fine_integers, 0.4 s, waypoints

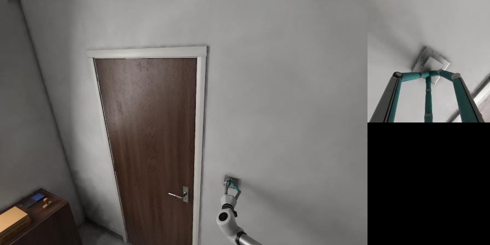R 951 -90 1260, 99 -10 0, 10 99 -3, 0, tips 0 -4 197, 3 2 198, -4 1 199. Base. Camera 73 15 1983, 91 20 -36, 22 -98 0
95056,-8959,126026,575,15711,-1047,0,0,-372,19658,262,178,19751,-371,135,19851,0,0,0

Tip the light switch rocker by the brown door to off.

92924,-8589,125875,599,15700,-1066,669,0,-1410,19943,1280,719,19970,-1180,716,19911,13,11,1
